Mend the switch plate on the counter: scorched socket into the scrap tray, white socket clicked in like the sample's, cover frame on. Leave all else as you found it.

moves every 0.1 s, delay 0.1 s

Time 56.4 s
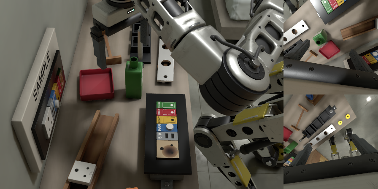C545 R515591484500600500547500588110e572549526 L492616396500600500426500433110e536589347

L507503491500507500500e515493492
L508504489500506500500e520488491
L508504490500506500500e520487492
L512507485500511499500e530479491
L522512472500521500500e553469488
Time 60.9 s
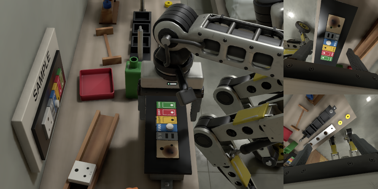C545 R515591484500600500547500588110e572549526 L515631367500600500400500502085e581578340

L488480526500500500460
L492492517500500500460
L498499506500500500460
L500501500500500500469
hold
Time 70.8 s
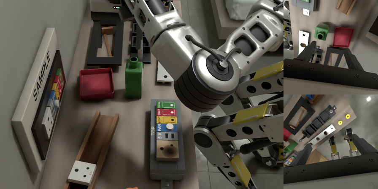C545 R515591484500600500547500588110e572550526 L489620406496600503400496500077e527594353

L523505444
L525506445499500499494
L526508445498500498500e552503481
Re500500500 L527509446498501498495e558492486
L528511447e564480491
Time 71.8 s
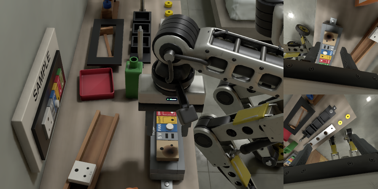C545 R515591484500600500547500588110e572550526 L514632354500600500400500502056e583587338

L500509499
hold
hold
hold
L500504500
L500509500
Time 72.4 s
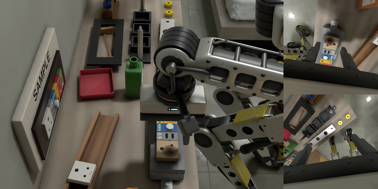C545 R515591484500600500547500588110e572550526 L515635353500600500400500502056e585587338

L500515500500501500500
L500519500
L500517500
L500512500
L500506500
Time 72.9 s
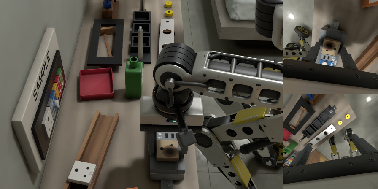C545 R515591484500600500547500588110e572550526 L515643353500600500400500503056e585587338

hold
hold
L500500500500500500460
L500500500500500500460
L500500500500500500460
L500500500500500500490
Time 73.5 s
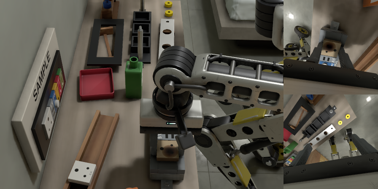C545 R514591484500600500547500588110e572550526 L514644353500600500400500503044e585587338

L500500500500500500490
L500500500500500500490
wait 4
L500495500
L500490500
L500482500
L501483500
L500485500
L500487500
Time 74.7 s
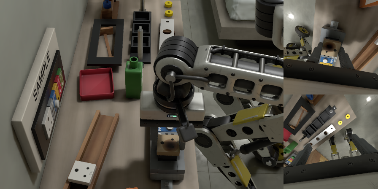C545 R514591484500600500547500588110e572550526 L515639353500600500400500503043e585587339

L500492500e500504499
L500498500e500504499
hold
hold
L499494502500499500500
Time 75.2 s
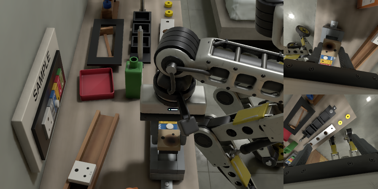C545 R515591484500600500547500588110e572549526 L515635353500600500400500503043e585587338

L496488506500497500500
L487483517500490500500
L479481529500483500500
L471481540500480500500
L467483545500479500500
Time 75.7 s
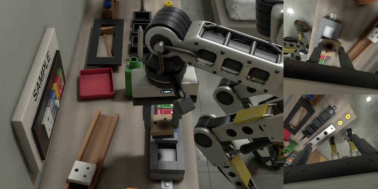C545 R515591484500600500547500588110e572550526 L509629360500600500401500489043e577585338

L465485548500477500500e440502508
L467487546501477500500
L478492532501484500500
L489496516500492501500
L495498507500496501500
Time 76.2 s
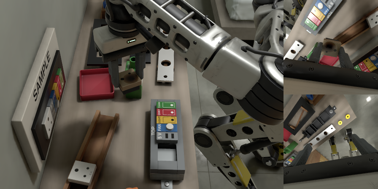C545 R514591484500600500547500588110e572550526 L493621383501600500411501454043e548588342

L496499506500497500500
L496499506500497500500
L496499506500497500500
L495498506500497500500
L495499506500497500500
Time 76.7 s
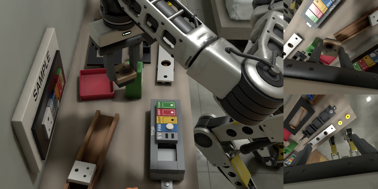C545 R515591484500600500547500588110e572550526 L491620386500600500415500448043e543591344

L496499506500497500500
L496499506500497500500
L495499507500497500500
L495499506500497500500
L496499506500497500500
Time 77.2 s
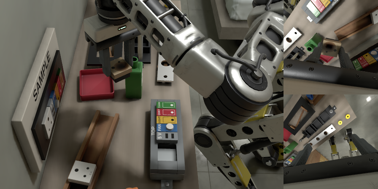C545 R514591484500600500547500588110e572550526 L488620390500600500418500443043e538594346

L496499506501497500500
L495499506500497500500
Re500500499 L490500513500493500500e486501509
L479503529500482501500e473498519
L469509543500474501500e464497529
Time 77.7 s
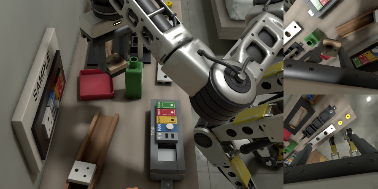C545 R514591484500600500547500588110e572550526 L486620393501600500421501438043e533596349

L467521546499475501500e465498530
L477533533499485500500
L488540517
L494539508
L498529503
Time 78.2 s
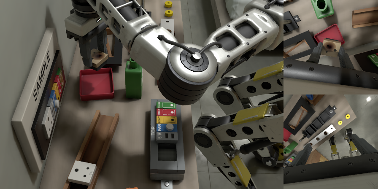C545 R515591484500600500547500588110e572550526 L473632410500600499444500417043e520597360

L500517500
L500507500
hold
hold
hold
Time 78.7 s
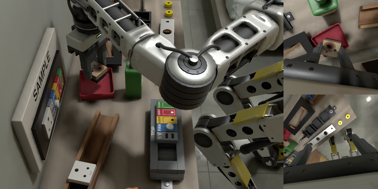C545 R514591484500600500547500588110e572550526 L472641411500600500444500417043e520599359

L499504499500499500500
L497509499
L497514499
L498516500
L499514500
L499511500500500500510
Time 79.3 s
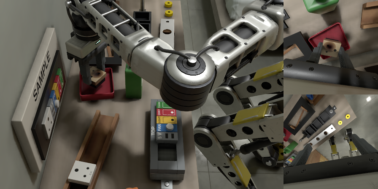C545 R514591484500600500547500588110e572550526 L471646411500600500445500417043e520600359

L500506500
L500502500
hold
hold
hold
L500494500
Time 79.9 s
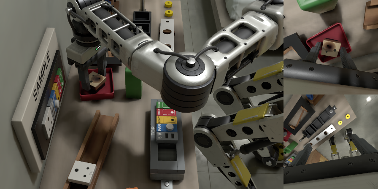C545 R515591484500600500547500588110e572550526 L471649411500600500445500417053e521601359

L501485500
L503473498
L505464494500502500500
L509467484500510500500
L512475474500519500500
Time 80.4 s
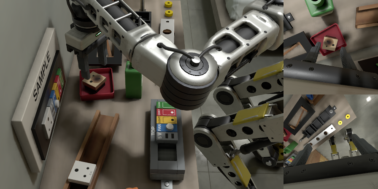C545 R514591484500600500547500588110e572550526 L473637409500600500442500418053e521599359

L512485463500527500500
L511493455500531500500
L508500446500532500500
L503503441500533500500
L499506439500534500500
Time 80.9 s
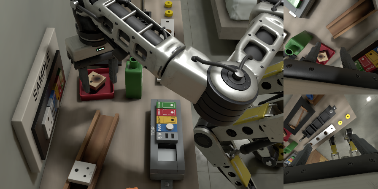C545 R515591484500600500547500588110e572550526 L478632386500600500410500457053e534597348

L496507440499534500500
L494509441499532500500
L494510444499530500503e511501494
L493512450500522500500e505504497
L492511458500512500500e501502500
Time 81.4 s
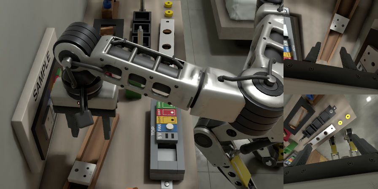C545 R515591484500600500547500588110e572550526 L476636355500600500401500513053e545595342

L493509470499506500500
L495506482499503501500
L498503492
hold
L500500500
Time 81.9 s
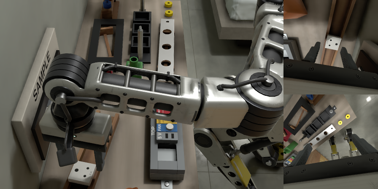C545 R515591484500600500547500588110e572549526 L474640343500600500402500521056e545596342

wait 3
L498504501
L497510501
L496515500500501499500
L496518500
L497516500
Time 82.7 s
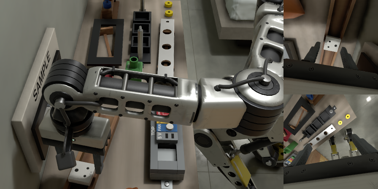C545 R515591484500600500547500588110e572549526 L473644343500600500402500522056e544596343

L499512500
L500506500
hold
hold
L500500500500500500460
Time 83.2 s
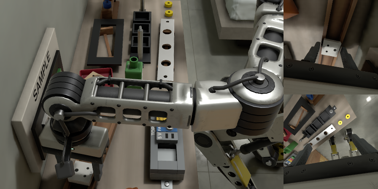C545 R515591484500600500547500588110e572549526 L472649343500600500402500522056e544596343

L500500500500500500460
L500500500500500500460
L500500500500500500490
L500500500500500500490
L500500500500500500490
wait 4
L500495500
L500489500
L500486500
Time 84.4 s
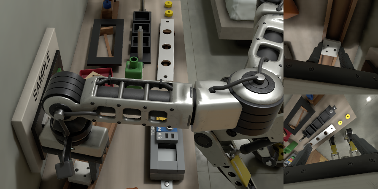C545 R514591484500600500547500588110e572549526 L472648343501600500402501522043e544596343

L500488501
L500493500
L500497500
hold
hold
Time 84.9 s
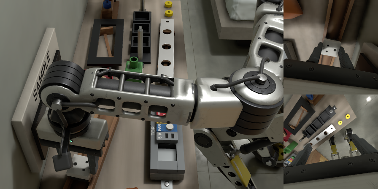C545 R514591484500600500547500588110e572549526 L472643343500600500402500522043e544596343

L501495500
L502488500
L507482501500499501500
L514479503500498500500
L526479506500496500500
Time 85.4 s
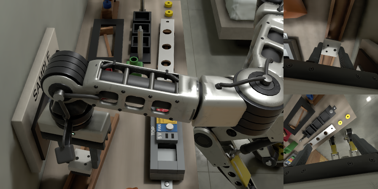C545 R514591484500600500547500588110e572549526 L474638344500600500402500521043e545596343

L537482509500495500500
L548488511500494500500
L553494513501493499500
L555497513501494499500e554485494
L553498512501494499500e555476499
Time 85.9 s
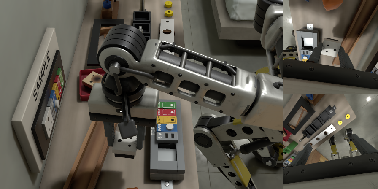C545 R514591484500600500547500588110e572549526 L497631349499600500401500511043e563594338

L544500511500494499500e545481502
L533504508500495500500e533490504
L518510505501497500500e521499502
L508513502
L502512500
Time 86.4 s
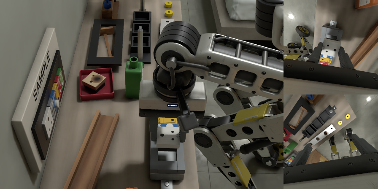C545 R515591484500600500547500588110e572550526 L514633353500600500400500503043e584587338

L501509500
L500505500
hold
hold
hold
L499504500
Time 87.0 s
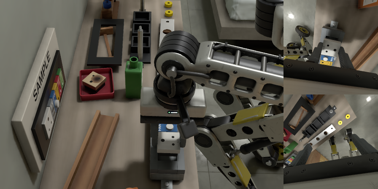C545 R515591484500600500547500588110e572549526 L515637353500600500400500503043e585588338

L499508500
L500510500
L501509501
L500508500
L500507500
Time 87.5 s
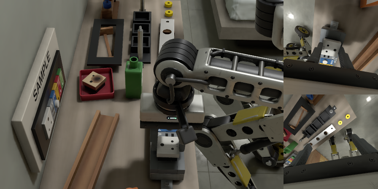C545 R515591484500600500547500588110e572549526 L515641353500600500400500503043e585588338

L500504500
hold
hold
L500504500
L500509500
L500512500
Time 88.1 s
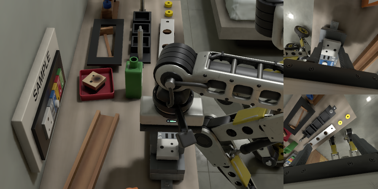C545 R515591484500600500547500588110e572549526 L514643353500600500400500503043e585588338

L500514500
L500517500
L500519500
L500515500
L500510500
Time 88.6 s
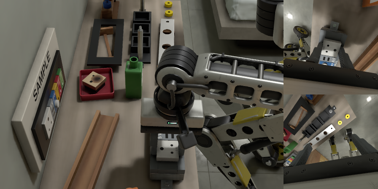C545 R515591485500600500547501588110e572549526 L514644353499600500400499503044e585588338

L500508500
hold
hold
hold
L500503500
L500499500500500499512
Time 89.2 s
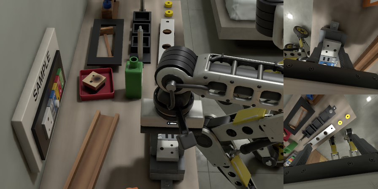C545 R515591484500600500547500588110e572549526 L514644353499600500400499503043e585588338

hold
L500499500
hold
L500498500
L500493500
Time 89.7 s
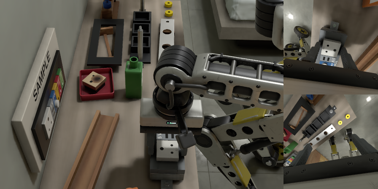C545 R514591484500600500547500588110e572549526 L514644353500600500400500503055e585588338

L499486501e497501500
L498475505e495502499
L495466513500500500507
L489466529
L483473544500499499506e463492499
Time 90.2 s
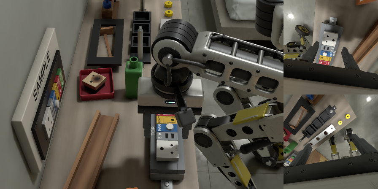C545 R515591484500600500547500588110e572549526 L513632357500600499400500503062e583588338

L480480553e454490502
L479485557500499500506e448494505
L478488558e440504509
L479490555501500500506
L485494538
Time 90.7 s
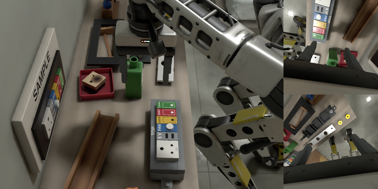C545 R515591484500600500547500588110e572549526 L502622386500600499400500502081e557585340

L493497519
L497499509
L497500507
L496500508
L496499508
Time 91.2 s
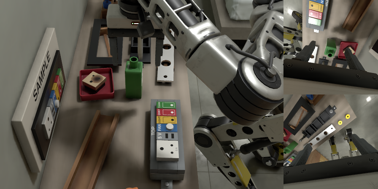C545 R514591484500600500547500588110e572549526 L498621395500600500400500501081e542591344

L497499508500499500500
L497499509
L497499509
L497500508
L497500508
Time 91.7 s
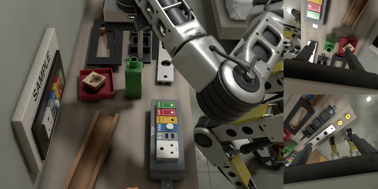C545 R514591484500600500547500588110e572549526 L496620400500600500400500501081e536595347

L497500508
Re500501500 L497500509e491501506
L495499512500500500506e489498508
Re500500501 L488497530e474496520
L481498549500500500505e460497535
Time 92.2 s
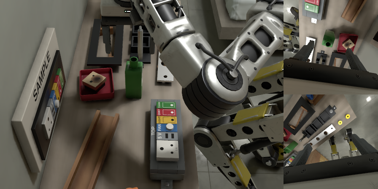C545 R515591484500600500547500588110e572549526 L494620406500600500400500501087e531596350

L477499558e455497546
L478500560500499500506e462491546
L478501560e470480545
L478503558501499500505e476477545
L480514550
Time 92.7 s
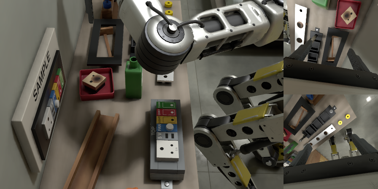C545 R515591484500600500547500588110e572550526 L482619437500600499400500500103e510591373

L484526541
L490537526
L495541514
L498534504
L499522501500500501500
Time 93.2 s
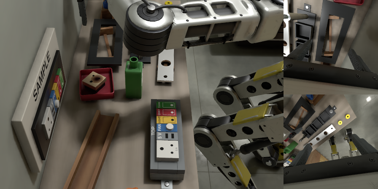C545 R515591484500600500547500588110e572550526 L476635452501600500400501499103e503593387

L500510500
hold
L500500499
hold
hold
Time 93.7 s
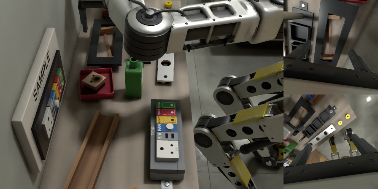C545 R515591484500600500547500588110e572550526 L476639452500600500400500499103e503595387

hold
L500506500
L500512500
L501519500
L500523500e501505498
L500521500
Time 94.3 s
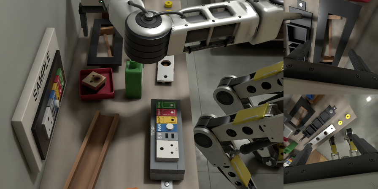C545 R515591484500600500547500588110e572550526 L476644452500600500400500499103e503597386

L500515500
L501508500
L500502500
hold
L500500500500500500460
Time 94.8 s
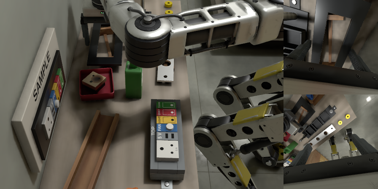C545 R515591484500600500547500588110e572550526 L476651452500600500400500499103e504599386

L500500500500500500460
L500500500500500500460
L500500500500500500490
L500500500500500500490
L500500500500500500490
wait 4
L500493500
L500484500
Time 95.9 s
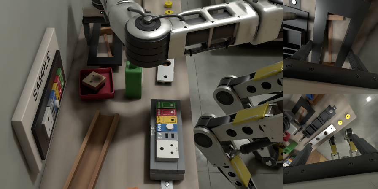C545 R514591484500600500547500588110e572550526 L476651452500600500400500499092e504599386

L500471500
L500461500
L501456496
L504456490
L508461478
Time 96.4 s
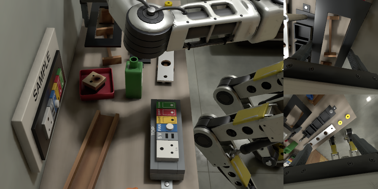C545 R514591484500600500547500588110e572550526 L476632451500600500400500499092e504593386

L512468466e513490472
L517480453500501499500e520496460
L520491445e527502453
L521498442
L522500441
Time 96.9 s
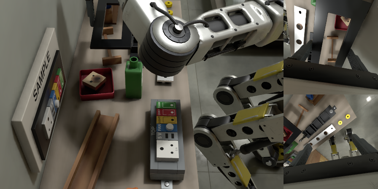C545 R514591484500600500547500588110e572550526 L485621429500600500400500500092e512590370

L524500441
L524500442500501500500
L523500448
L522501453
L523501454e544508477
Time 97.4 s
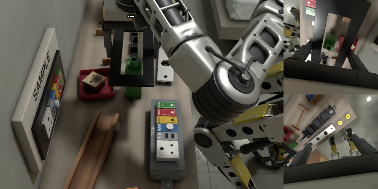C545 R515591484500600500547500588110e572550526 L497621399500600501400500501092e534596348

Re500499501 L527501450e555500477
Re501500500 L529503447e566492480
L529509448499501499500e570485486
L524517458e563481494
L516528472e548480500
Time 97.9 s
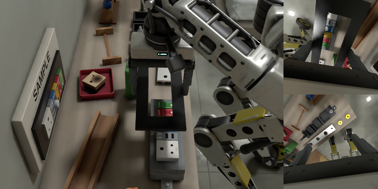C545 R515591484500600500547500588110e572550526 L512624373501600500400501502092e566595337

L508535485
L503535494
L500529499500500501500
L500519500
L500510501
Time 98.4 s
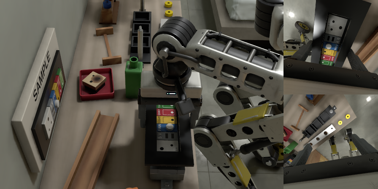C545 R514591484500600500547500588110e572550526 L515640367500600500400500502092e580590338

hold
hold
hold
L500503500
L500507499
L500508499
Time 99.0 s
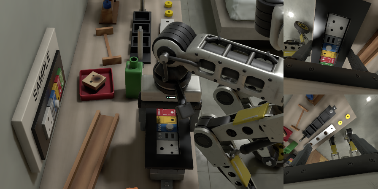C545 R515591484500600500547500588110e572550526 L515642367500600500400500502092e581590338

L500507500
hold
L500501500
hold
hold
L500504500
